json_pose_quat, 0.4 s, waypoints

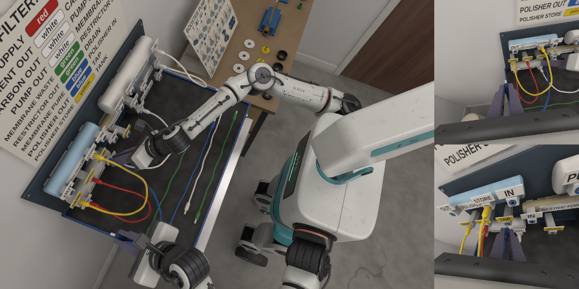R 669 164 144, 70 31 -64, 0 -90 -44, 12. L 515 364 250, 71 0 -70, 0 -100 0, 12. Base. Camera 342 349 1030, 5 -38 -92, -93 -36 10
{"right": {"position": [0.669, 0.164, 0.144], "rotation": [0.208, -0.901, 0.084, -0.371], "gripper": 0.012}, "left": {"position": [0.515, 0.364, 0.250], "rotation": [0.000, 0.923, 0.002, 0.385], "gripper": 0.012}, "base": [0.000, 0.000, 0.000]}

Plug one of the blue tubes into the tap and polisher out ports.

{"right": {"position": [0.675, 0.164, 0.144], "rotation": [0.209, -0.900, 0.084, -0.372], "gripper": 0.000}, "left": {"position": [0.514, 0.364, 0.250], "gripper": 0.000}}
